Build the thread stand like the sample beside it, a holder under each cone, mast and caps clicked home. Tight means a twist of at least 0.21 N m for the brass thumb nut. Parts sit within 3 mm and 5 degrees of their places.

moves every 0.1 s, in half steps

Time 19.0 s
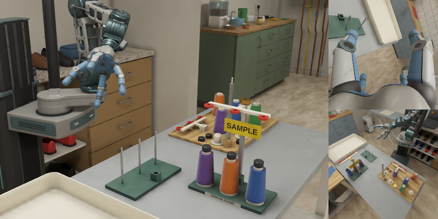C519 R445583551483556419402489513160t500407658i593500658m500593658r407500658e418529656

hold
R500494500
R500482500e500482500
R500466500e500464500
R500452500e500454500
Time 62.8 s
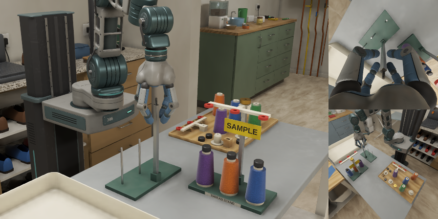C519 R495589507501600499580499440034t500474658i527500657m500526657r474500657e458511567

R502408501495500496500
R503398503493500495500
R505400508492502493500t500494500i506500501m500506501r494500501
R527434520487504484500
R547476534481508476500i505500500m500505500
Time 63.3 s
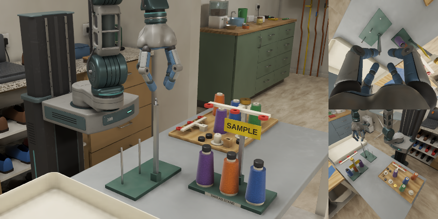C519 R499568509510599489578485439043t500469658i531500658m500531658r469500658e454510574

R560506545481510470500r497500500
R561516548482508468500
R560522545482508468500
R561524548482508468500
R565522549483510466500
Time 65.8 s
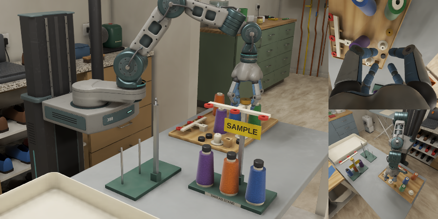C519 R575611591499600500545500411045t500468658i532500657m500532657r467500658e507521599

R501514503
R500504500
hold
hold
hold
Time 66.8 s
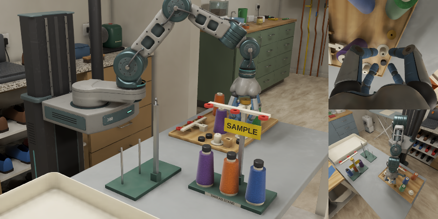C519 R575625591500600500545500411045t500468658i532500657m500532657r467500658e511525599

R500554500
R500544500
R500534500
R500522500
R500510500
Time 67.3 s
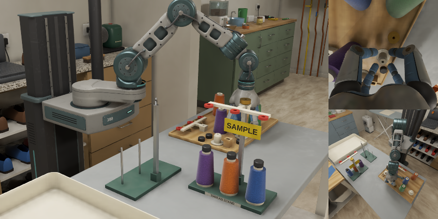C519 R575635591500600500545500411045t500468658i532500657m500532657r467500658e516528598

hold
hold
Rt500505500i495500500m500496500r505500500
hold
Rt500505500m500496500r505500500
Rt500505500i495500500m500496500r506500500
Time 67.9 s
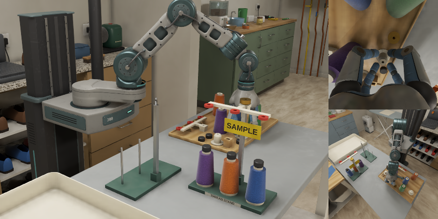C519 R575635591500600500545500411038t500472658i529500657m500529657r471500658e516528598

Rt500505500i495500500m500496500r505500500
Rt500505500m500496500r506500500
Rt500506500i495500500m500496500r506500500
Rt500506500i495500500m500496500r506500500
Rt500506500m500496500r506500500
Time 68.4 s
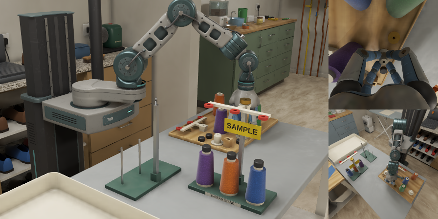C519 R575635591500600500545500411025t500480658i523500657m500524657r479500658e516528598

Rt500503498i496500498m500496498r505500497
Rt500508495i488500494m500487494r513500493
Rt500513492i479500489m500479489r521500488
Rt500514492i478500488m500478488r523500487
hold
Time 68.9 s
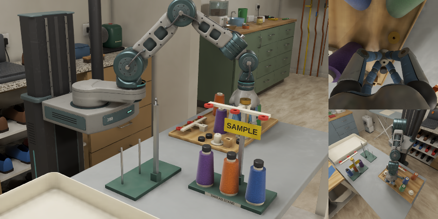C519 R575635591500600500545500411020t500483656i520500657m500522657r481500657e516528598

hold
R500478500r522500488
R497452497t500513494
R489428490498504495500
R478416479496506492500
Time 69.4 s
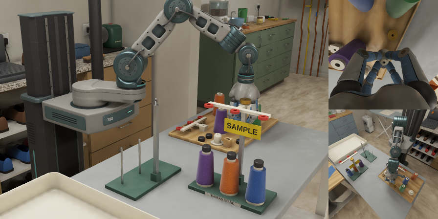C519 R574626590502600499544499410020t500482657i520500657m500522657r481500657e511524598

R462418465494508487500
R446426450492512482500
R437434441491514478500
R435436440492516476500
R435438440492516476500
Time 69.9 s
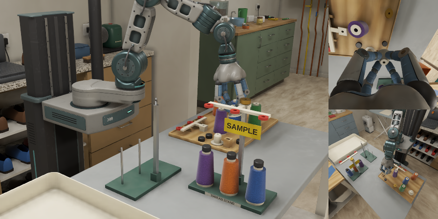C519 R561606577519598492533486407020t500482657i520500657m500522657r481500657e485512597

R435438440492514476500
R435438438492514476500
R435440438491514478500
R432442441493516478500
R430446442494516481500
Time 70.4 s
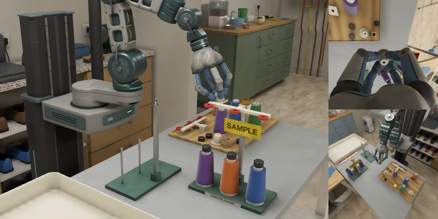C519 R546592562537591482517474405020t500482657i520500657m500522657r481500657e455511601

R425450443495516485500
R423456444495518492500
R418460444497520497500
R416466446498522499500
R414476445499522504500
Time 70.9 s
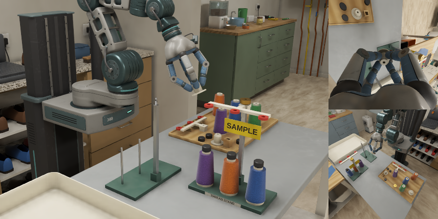C519 R523579546542586470496469405020t500482657i520500657m500522657r481500657e438519608

R412484444501520509500
R413496442508518514500
R415508437515514516500
R422522435520512520500
R427530437523510523500
